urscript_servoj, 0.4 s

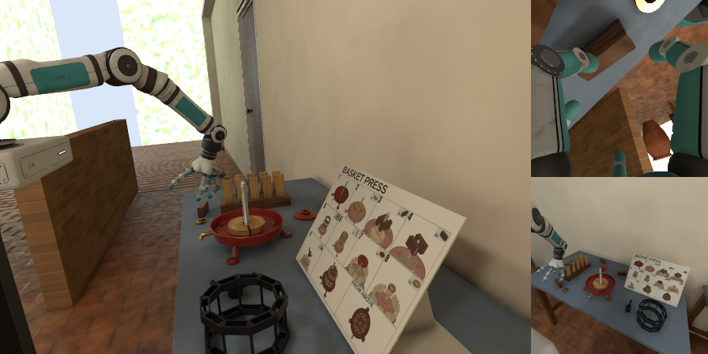R joints -37 72 59 20 65 -138, 511 435 97, -37 10 -92, -89 25 39, 158, tips 0 -48 144, 58 -19 147, 68 93 130, -67 92 132, -58 -18 147. Torso joints 785. Base. Camera 533 -851 470, 19 95 -26, 97 -22 -7
servoj([-0.6442, 1.2506, 1.0338, 0.3441, 1.1301, -2.4130])
rq_move(0)
set_thumb([0.000, -0.048, 0.144])
set_index([0.058, -0.019, 0.147])
set_middle([0.068, 0.093, 0.130])
set_ring([-0.067, 0.092, 0.132])
set_little([-0.058, -0.018, 0.147])
set_torso([0.785])
set_base([0.000, 0.000, 0.0000])

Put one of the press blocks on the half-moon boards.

servoj([-0.6445, 1.2976, 0.9928, 0.3452, 1.1245, -2.4150])
set_thumb([0.000, -0.049, 0.145])
set_index([0.056, -0.019, 0.147])
set_middle([0.069, 0.095, 0.129])
set_ring([-0.068, 0.094, 0.129])
set_little([-0.056, -0.018, 0.147])
set_base([0.000, 0.000, 0.0001])
